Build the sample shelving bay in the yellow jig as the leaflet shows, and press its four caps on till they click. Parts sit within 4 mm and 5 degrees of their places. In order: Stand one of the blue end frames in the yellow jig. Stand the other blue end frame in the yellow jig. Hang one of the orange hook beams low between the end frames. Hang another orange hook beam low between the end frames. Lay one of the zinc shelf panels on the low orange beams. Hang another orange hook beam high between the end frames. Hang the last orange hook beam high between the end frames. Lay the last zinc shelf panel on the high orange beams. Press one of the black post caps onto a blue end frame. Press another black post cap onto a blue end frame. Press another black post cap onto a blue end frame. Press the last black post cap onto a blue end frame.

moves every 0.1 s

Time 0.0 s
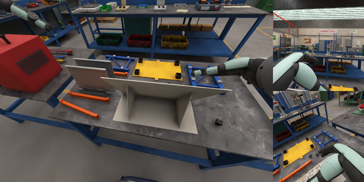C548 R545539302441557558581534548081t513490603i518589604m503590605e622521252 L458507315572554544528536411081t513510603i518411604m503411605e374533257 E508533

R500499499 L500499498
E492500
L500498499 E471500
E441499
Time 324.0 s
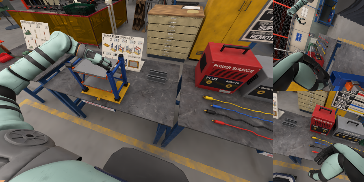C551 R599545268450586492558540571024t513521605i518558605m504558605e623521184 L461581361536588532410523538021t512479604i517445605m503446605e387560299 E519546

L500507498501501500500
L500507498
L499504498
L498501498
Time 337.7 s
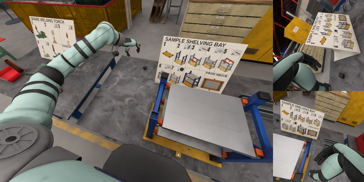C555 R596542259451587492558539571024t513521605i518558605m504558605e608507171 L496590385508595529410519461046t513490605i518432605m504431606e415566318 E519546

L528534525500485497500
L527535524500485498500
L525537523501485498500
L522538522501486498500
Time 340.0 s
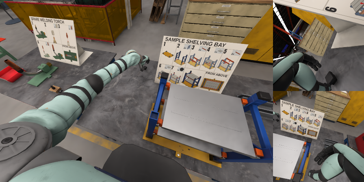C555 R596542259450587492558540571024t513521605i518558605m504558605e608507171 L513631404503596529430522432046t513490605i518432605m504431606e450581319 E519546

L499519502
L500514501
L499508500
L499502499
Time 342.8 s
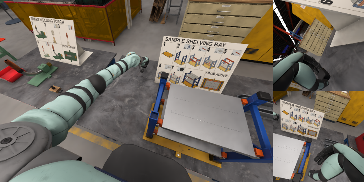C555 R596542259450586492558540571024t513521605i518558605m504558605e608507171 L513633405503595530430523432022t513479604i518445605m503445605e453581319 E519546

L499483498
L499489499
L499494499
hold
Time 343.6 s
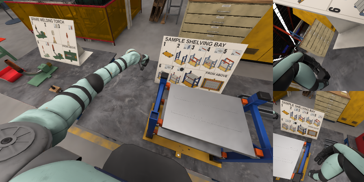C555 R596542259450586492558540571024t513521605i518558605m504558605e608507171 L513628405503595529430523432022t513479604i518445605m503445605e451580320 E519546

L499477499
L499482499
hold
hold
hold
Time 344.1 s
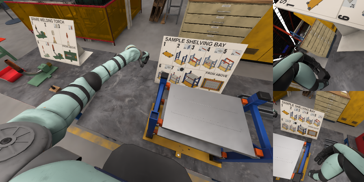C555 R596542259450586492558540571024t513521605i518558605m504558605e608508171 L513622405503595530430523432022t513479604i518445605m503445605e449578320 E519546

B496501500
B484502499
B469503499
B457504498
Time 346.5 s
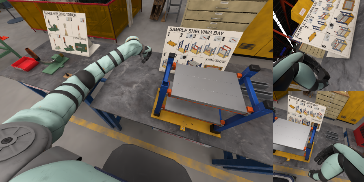C555 R596542259450586492558540571024t513521605i518558605m504558605e608507171 L516605394500596529426520436022t512479604i518445605m503445605e441576322 E519546

L505457468499510503500
L506458466499511503500
L506458464499512503500
L505460463499512503500
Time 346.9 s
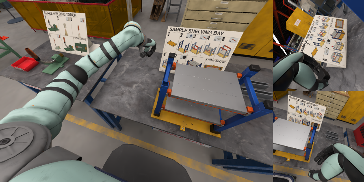C555 R596542259450586492558540571024t513521605i518558605m504558605e608507171 L518587380500596529416516449022t512479604i518445605m503445605e436569323 E519546

L505461462499512503500
L505463461499513503500
L505464459499514503500
L504466458499515503500
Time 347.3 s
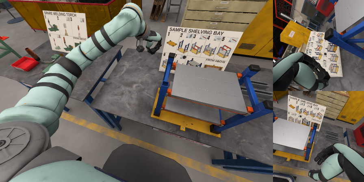C555 R596542259450586492558540571024t513521605i518558605m504558605e608507171 L521571363501596529407512466022t512479604i518445605m503445605e433560325 E519546

L504468456500515503500
L504470455500515503500
L504472453500516503500
L504475452500517503500
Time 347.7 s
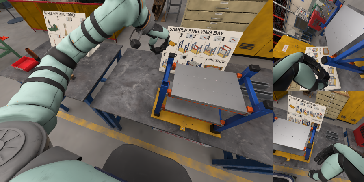C555 R596542259450586492558540571024t513521605i518558605m504558605e608508171 L523558343504595530401508488022t512479604i518445605m503445605e433551326 E519546

L504480451500517503500
L504484450500518503500t502484495
L503491451501519503500
L502498453501518502500e510500502
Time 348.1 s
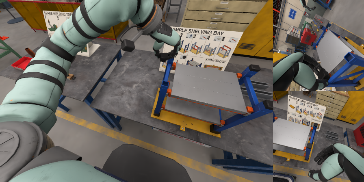C555 R596542259450586492558540571024t513521605i518558605m504558605e608507171 L524552322507595531401503515022t512479604i518445605m503445605e435544327 E519546

L502508460500517501500
L501515469500516501500
L500516480500512501500
L499514490500507500500
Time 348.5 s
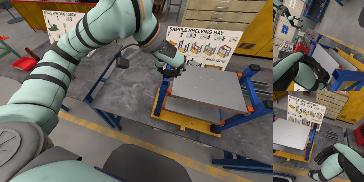C555 R596542259450586492558540571024t513521605i518558605m504558605e608507171 L525558308513594531407501536022t512479604i518445605m503445605e438549327 E519546

L499508496499504500500
hold
hold
L499502498
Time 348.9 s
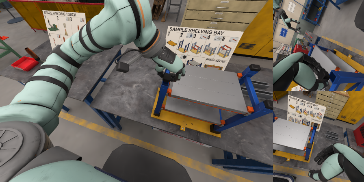C555 R596542259450586492558540571024t513521605i518558605m504558605e608507171 L525560307514595529408501540022t512479604i518445605m503445605e438552327 E519546

L499506498500499499500
L499507499
L499507499
L499505498
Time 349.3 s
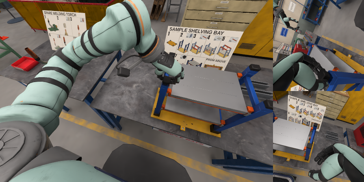C555 R596542259450586492558540571024t513521605i518558605m504558605e608507171 L525564307514595529408502539022t512479604i518445605m503445605e438554327 E519546

L500502497501500500500t503484496
L500500497
L500499497499500499500
L499500499496500498500
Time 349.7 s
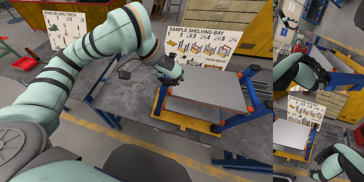C555 R596542259450586492558540571024t513521605i518558605m504558605e608507171 L526565306515594529408502539022t513479604i518445605m503446605e438555327 E519546

L498500502492500496500
L497500503491500495500
L497500502491500495500e494518495
L497500502491499496500
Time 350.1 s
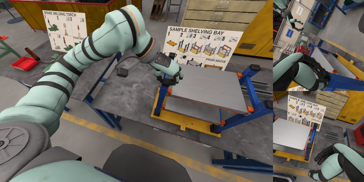C555 R596542259450586492558540571024t513521605i518558605m504558605e608507171 L526565307520596519408511538021t514479604i518445605m503446605e435561325 E519546

L498501502493499497500
L498501501496500498500
L498502501
hold
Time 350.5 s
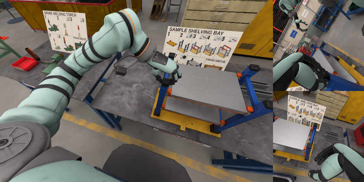C555 R596542259450586492558540571024t513521605i518558605m504558605e608508171 L525566308524597510409518536021t513479604i518445605m503445605e433565324 E519546

L499501500
hold
hold
L499499500t501483496i499510497
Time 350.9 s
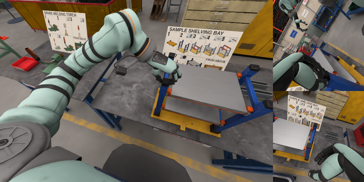C555 R596542259450586492558540571024t513521605i518558605m504558605e608507171 L525565308523597510409518536021t513479604i518445605m503445605e433565324 E519546

L499497500501500500500
L499495499503500500500
L499494499505501501500
L499495499508501502500
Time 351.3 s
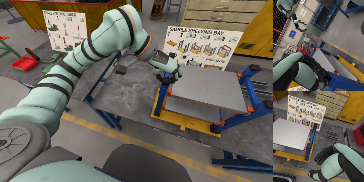C555 R596542259450586492558540571024t513521605i518558605m504558605e608507171 L525564308522596515409515538021t513479605i517445605m503445605e434563325 E519546

L500496498510500502500
L500498498511500502500
L499498499511501502500
L499497499510501502500
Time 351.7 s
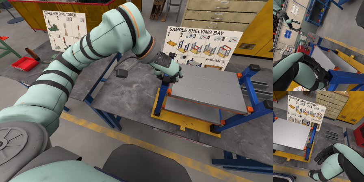C555 R596542259450586492558540571024t513521605i518558605m504558605e608507171 L525564308520594529409507540021t513479605i517445605m503445605e435558326 E519546

L499497499509501502500
L499498499506501502500
L499498499504500501500
hold
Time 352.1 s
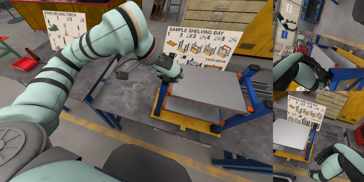C555 R596542259450586492558540571024t513521605i518558605m504558605e608507171 L525563308518590539409500541021t513479605i517445605m503445605e437555327 E519546

L499499499
L499499499t500483495
hold
hold
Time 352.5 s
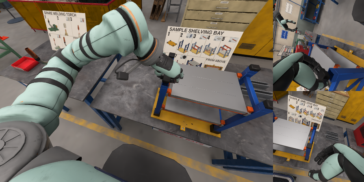C555 R596542259450586492558540571024t513521605i518558605m504558605e608507171 L525563308518590539409500541021t513479605i517445605m503445605e437555327 E519546

L499500499498500503500
L500501499496500506500
L500503499497500505500e506499501
L499504498
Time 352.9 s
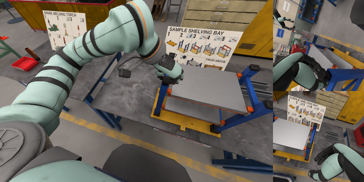C555 R596542259450586492558540571024t513521605i518558605m504558605e608507171 L525564308512593535409496541021t512479605i517445605m503445605e439553327 E519546

L499502498
L500500497
L500499497
L500499498499500500500
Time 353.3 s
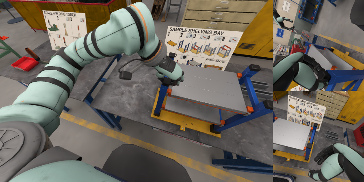C555 R596542259450586492558540571024t513521605i518558605m504558605e608507171 L526565307512593535409496541021t512479605i517445605m503445605e439554327 E519546

L499499499495500498500
L498500501492500496500
L497500502490500495500
L497500502490500495500
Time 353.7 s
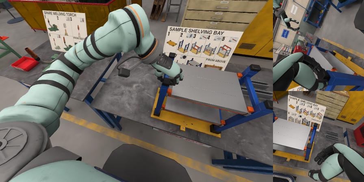C555 R596542259450586492558540571024t513521605i518558605m504558605e608507171 L526566308517596523409507541021t512479605i517445605m503445605e437558326 E519546

L497500501492500496500
L497500501494500497500
L498501501497500498500
hold
